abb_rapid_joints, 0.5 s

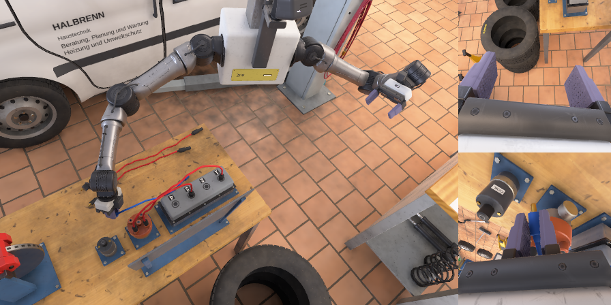R joints 64 61 -69 58 80 -65 -72, 601 -605 149, 29 -2 -96, -88 38 -28, 16. L joints 18 65 28 117 115 -91 140, 387 412 476, 45 -71 -55, -89 -36 -27, 94. Torso joints 358. Camera 1040 -337 1263, -52 16 -84, 12 99 11
T_ROB_R: MoveAbsJ [64.1,60.8,-69.0,58.4,80.3,-64.8,-71.7], vmax, fine, tool0;
T_ROB_R: g_MoveTo 15.9;
T_ROB_L: MoveAbsJ [17.8,65.1,28.5,116.7,114.5,-90.9,140.1], vmax, fine, tool0;
T_ROB_L: g_MoveTo 94.0;
Set_torso [357.5];

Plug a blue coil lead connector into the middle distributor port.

T_ROB_R: MoveAbsJ [60.8,63.0,-62.7,62.6,92.3,-64.0,-59.9], vmax, fine, tool0;
T_ROB_R: g_MoveTo 0.1;
T_ROB_L: MoveAbsJ [17.8,65.1,28.4,116.6,114.5,-90.9,140.0], vmax, fine, tool0;
